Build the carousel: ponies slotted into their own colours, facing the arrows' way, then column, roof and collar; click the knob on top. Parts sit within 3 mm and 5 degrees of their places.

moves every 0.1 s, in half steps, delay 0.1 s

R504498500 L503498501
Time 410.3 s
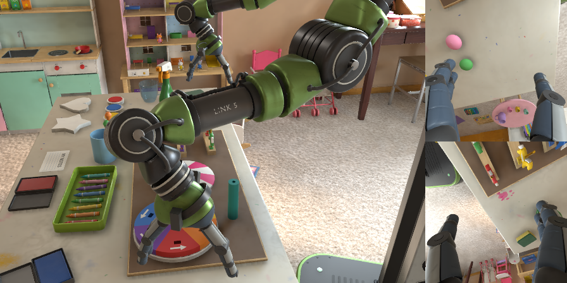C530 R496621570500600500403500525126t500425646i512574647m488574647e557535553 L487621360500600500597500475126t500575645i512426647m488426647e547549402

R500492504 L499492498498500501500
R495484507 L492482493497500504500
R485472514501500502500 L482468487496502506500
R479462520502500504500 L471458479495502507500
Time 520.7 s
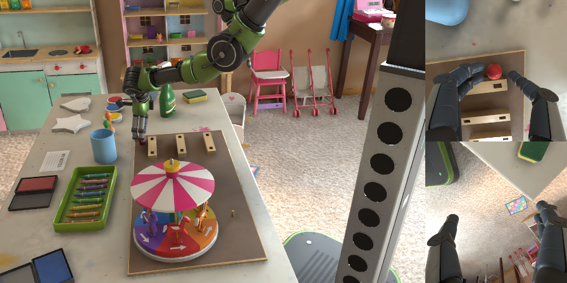C530 R523633656499600501424498565126t500425646i512574647m488574647e572549612 L435666549491600501509500600041t500529645i512471647m488471647e510573498

hold
hold
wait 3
Lt500496500i500505500m500505500
hold
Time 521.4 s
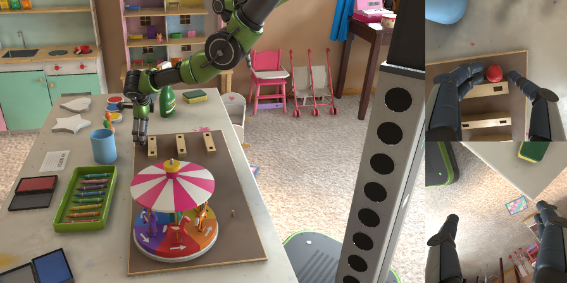C530 R523633656499600501424498565126t500425646i512574647m488574647e572549612 L435668549491600501509500600041t500529645i512472647m488471647e510573498

Lt500496500i500505500m500505500
Lt500496500i500505500m500505500
Lt500496500i500505500m500505500
Lt500496500i500505500m500505500
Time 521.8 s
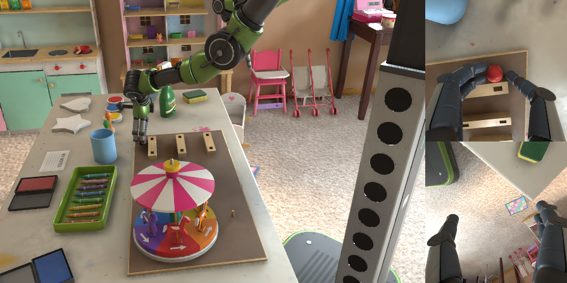C530 R523633656499600501424498565126t500425646i512574647m488574647e572549612 L435668549491600501509500600029t500524645i512478647m488477647e510573498

Lt500496501i500506500m500505500
Lt500496501i500505500m500505500
Lt500496500i500506500m500505500
Lt500496498i500504499m500503499
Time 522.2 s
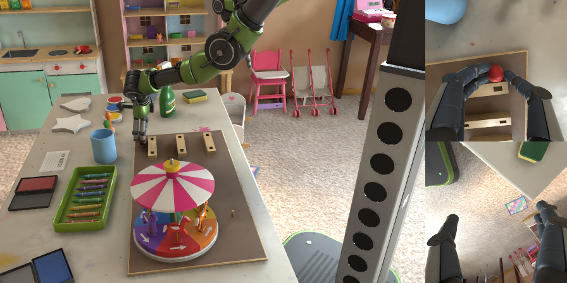C530 R523633656499600501424498565126t500425646i512574647m488574647e572549612 L435668549491600501509500600021t500520646i512483647m488482647e510573498

Lt500487494i500510496m500509496
Lt500479490i500516493m500516493
L502490499t500477490i500518492m500518493
L502480499m500518493
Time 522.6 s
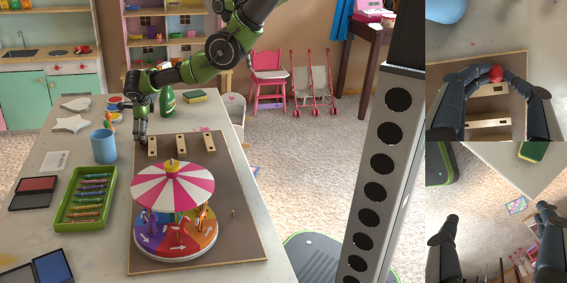C530 R523633656499600501424498565126t500425646i512574647m488574647e572549612 L435668549491600501509500600017t500518644i512484647m488483646e510573498

L504466491500498500500t500479491
L510452475500494500500
L519442450500486500500i500518492
L528432423500480500500
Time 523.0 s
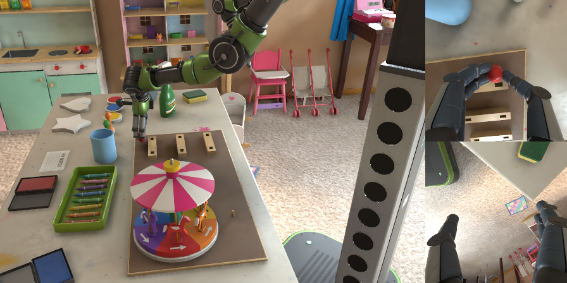C530 R523633656499600501424498565126t500425646i512574647m488574647e572549612 L436662546491600501506500600017t500518644i512484647m488483646e516578494

L535432401500476500500
L538432389500474500500
L541436383497474499500
L541438378497474499500
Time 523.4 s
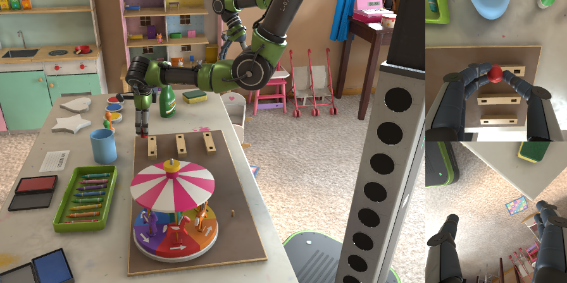C530 R523633656499600501424498565126t500425646i512574647m488574647e572549612 L442650530491600500492499600017t500518644i512484647m488483646e532585484

L541440378497474499500
L541442378497474499500
L541444378497476499500
L541444378497476499500
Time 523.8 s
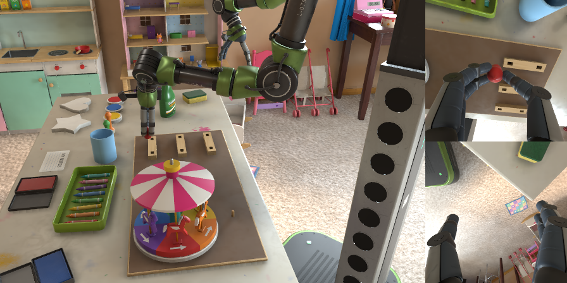C530 R523633656499600501424498565126t500425646i512574647m488574647e572549612 L449640509491600498477500597017t500518644i512484647m488483646e545588478

L541442376497478499500
L541442378497478499500
L541442378497478499500
L541442378497476499500
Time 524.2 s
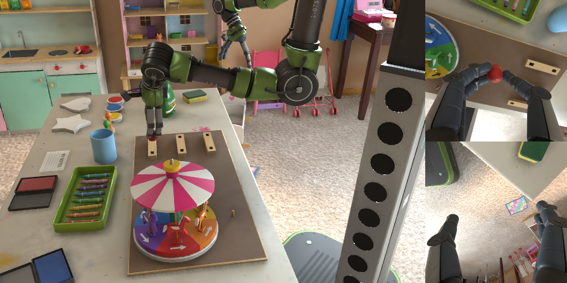C530 R523633656499600501424498565126t500425646i512574647m488574647e572548612 L456630488492600496464501593017t500518644i512484647m488483646e553589476

L541442378496476497500
L541442378496474497500
L541442376496474497500
L541444376497472499500
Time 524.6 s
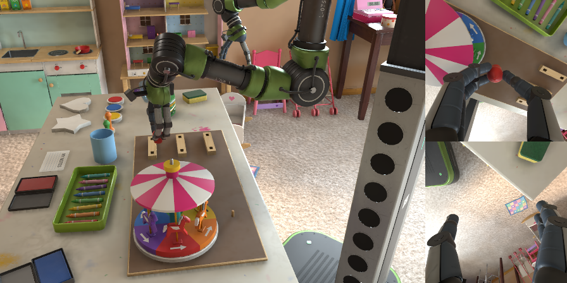C530 R523633656499600501424498565126t500425646i512574647m488574647e572548612 L463620467493600494451502587017t500518644i512484647m488483646e556589476

L540448379497472499500
L537452387497472499500
L533460401498474496500
L527470417498476496500t500480492m500518492
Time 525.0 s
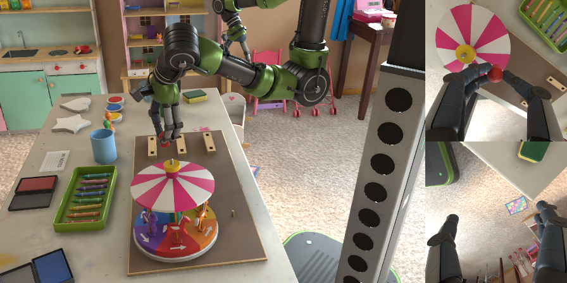C530 R523633656499600501424498565126t500425646i512574647m488574647e572548612 L470611447495600492437503578017t500518644i512484647m488483646e554589474

L520486438498482496500
L513502460497488499500
L509508478
hold
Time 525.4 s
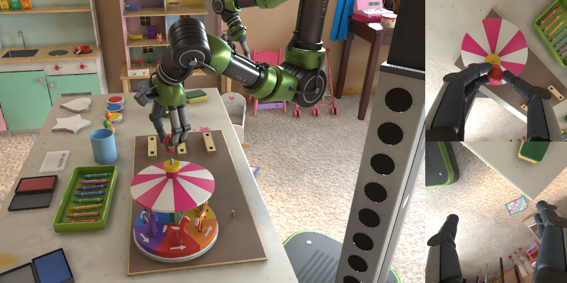C530 R523633656499600501424498565126t500425646i512574647m488574647e572548612 L473609437497600491429504571017t500518644i512484646m488483646e553589473

hold
hold
L504504498
L504508496
L504514496
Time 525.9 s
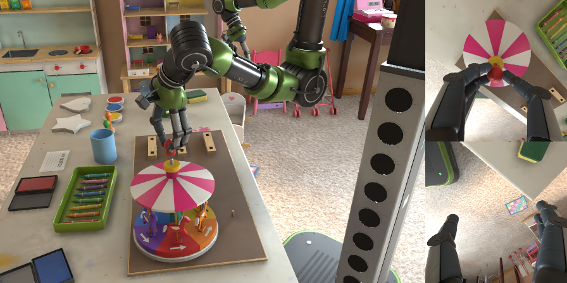C530 R523633656499600501424498565126t500425646i512574647m488574647e572548612 L474610436497600490429505570017t500518644i512484646m488483646e553589473

L504514498
L504514498
L503512501
L502514499
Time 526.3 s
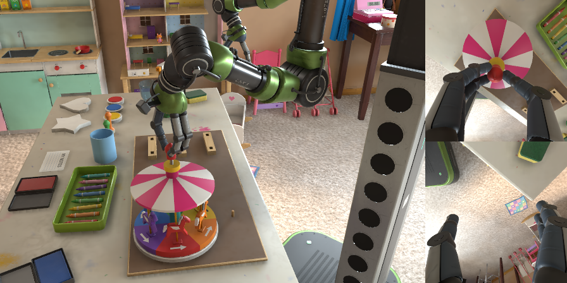C530 R523633656499600501424498565126t500425646i512574647m488574647e572548612 L474613436497600490429505570017t500518644i512484646m488483646e554589474

L503514501
hold
hold
L502500499
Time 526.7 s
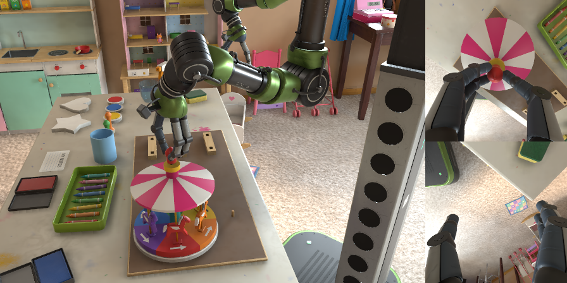C530 R523633656499600501424498565126t500425646i512574647m488574647e572548612 L474615436497600490429505570017t500518644i512484646m488483646e555589474

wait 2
L502500499t500476489i500522490m500522491
L502504499t500464478i500532482m500531483
L504508498t500462476i500533481m500533482
L504512498i500533481
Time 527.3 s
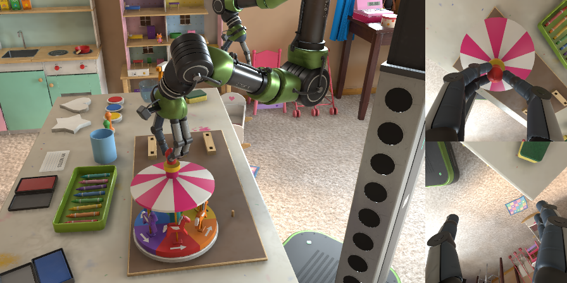C530 R523633656499600501424498565126t500425646i512574647m488574647e572548612 L474616436497600490429505570015t500517644i512485646m488484646e555589474

L502512499
L503514501
L502518499
L502520499
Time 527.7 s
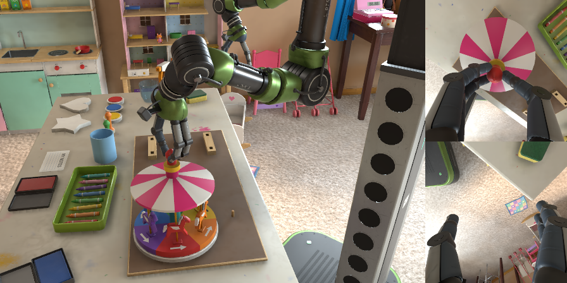C530 R524633656499600501424498565126t500425646i512574647m488574647e571548612 L474616436497599490429505570015t500517643i512485646m488484646e555589475

L502524499t500463475i500532482m500532483
L502528499
L502530499
L504530498
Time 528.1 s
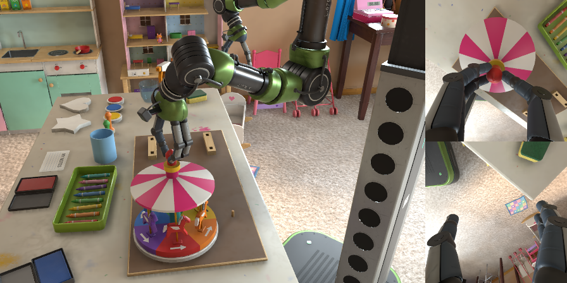C530 R524633656499600501424498565126t500425646i512574647m488574647e571548612 L474617436496599490429505570015t500516642i512484646m488483645e555589475

L504530498
hold
L504522498
L504516498
L504510498
L504504498
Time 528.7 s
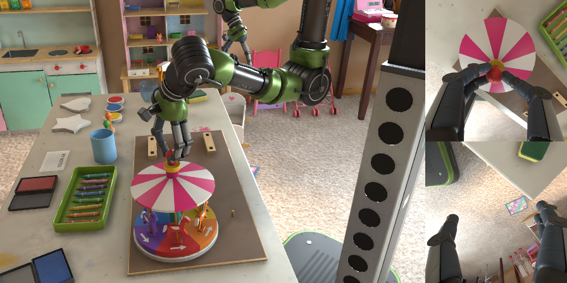C530 R524633656499600501424498565126t500425646i512574647m488574647e571548612 L474617436497599490429505570015t500516642i512484645m488483645e555589475

L504498498
L504496498
L504494498
L504492498
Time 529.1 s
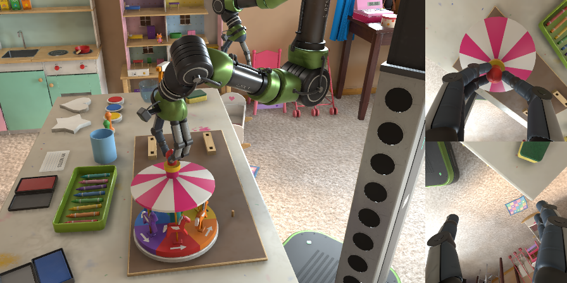C530 R523633656499600501424498565126t500425646i512574647m488574647e572549612 L474616436498599490429505570015t500516642i512484646m488483645e555589475

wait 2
L502496499t500471484i500525488m500526489
Lt500489496i500509497m500509497
L502498499t500501500i500499500m500499500
L502496499t500502500i500498500m500498500
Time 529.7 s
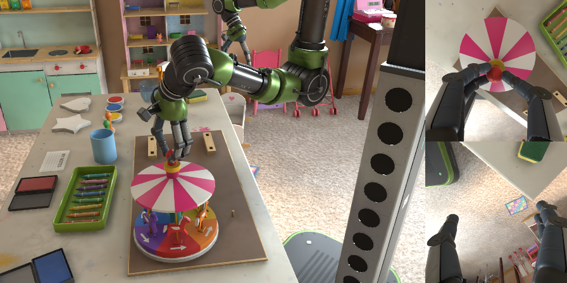C530 R523633656499600501424498565126t500425646i512574647m488574647e572548612 L474616436497599490429505570018t500518643i512483646m488482646e555589474

L502488499t500503500i500497500m500497500
L502476499t500503500i500497500m500497500
L501462493501496497500t500513501i500487500m500488500
L499454485501494497500t500511501i500488500m500490500
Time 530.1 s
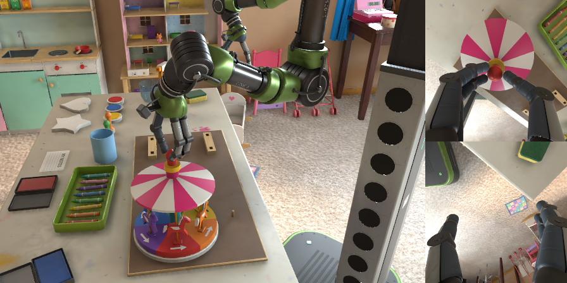C530 R523633656499600501424498565126t500425646i512574647m488574647e572548612 L474613435497600490429505570028t500523644i512478646m488477646e554589474

L499462467499488494500t500509501
L501478448498486492500t500504501m500497500
L509498424498482487500
L516512402498480487500
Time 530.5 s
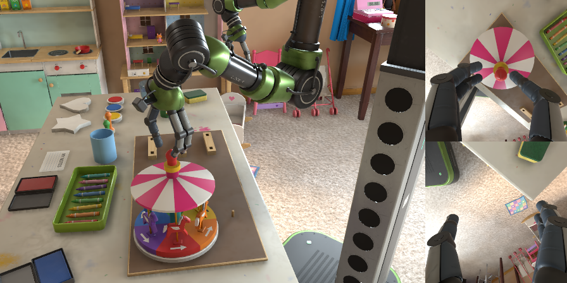C530 R523633656499600501424498565126t500425646i512574647m488574647e572548612 L474608427503599490424509564046t500532645i512469646m488469646e548588469

L524520387498478487500
L527526381497480490500
L528528383497480490500
L526526393498482492500
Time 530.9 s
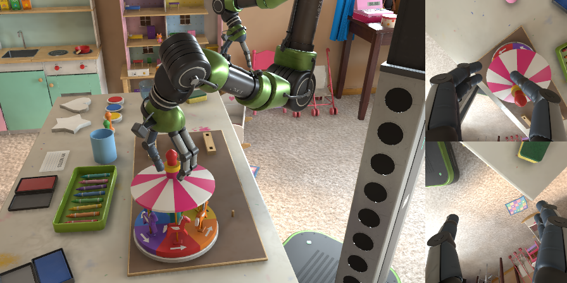C530 R523633656499600501424498565126t500425646i512574647m488574647e572548612 L478613408511599490417514554046t500533645i512469646m488469646e543586461

L521522409498484492500
L517518427498488492500
L511514447497490495500
L509510464498494496500
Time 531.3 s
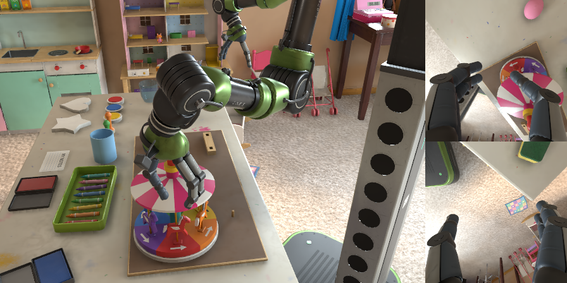C530 R523633656499600501424498565126t500425646i512574647m488574647e571548612 L481616394516598491414519547046t500533645i512469646m488469646e539584454

L505504479
L504500491
hold
hold
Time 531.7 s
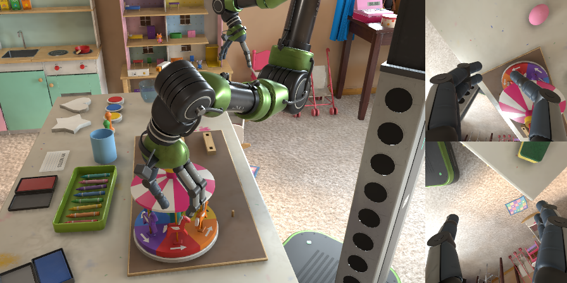C530 R523633656499600501424498565126t500425646i512574647m488574647e571548612 L481617391517598491413520546046t500533645i512469646m488469646e539584452

hold
hold
hold
L504500503
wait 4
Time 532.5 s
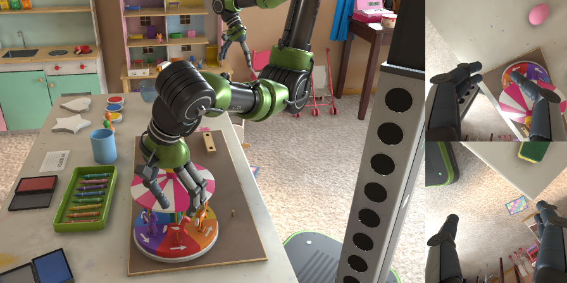C530 R523633656499600501424498565126t500425646i512574647m488574647e571548612 L482617391517598491413520546046t500533645i512469646m488469646e539584453

hold
hold
hold
hold
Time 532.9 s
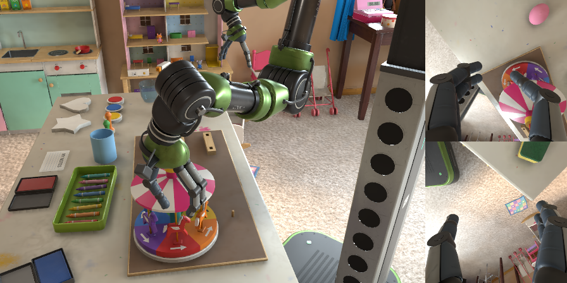C530 R523633656499600501424498565126t500425646i512574647m488574647e571548612 L482617391517598491413520546046t500533645i512469646m488469646e539584453

hold
hold
hold
hold
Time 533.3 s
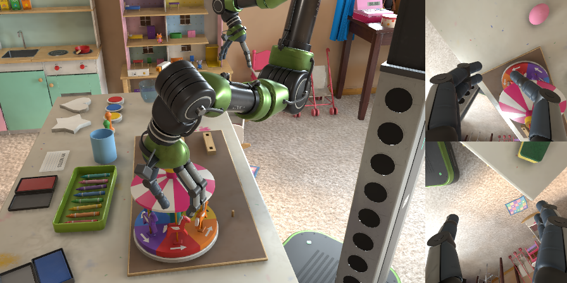C530 R523633656499600501424498565126t500425646i512574647m488574647e571548612 L482617391517598491413520546046t500533645i512469646m488469646e539584453

done
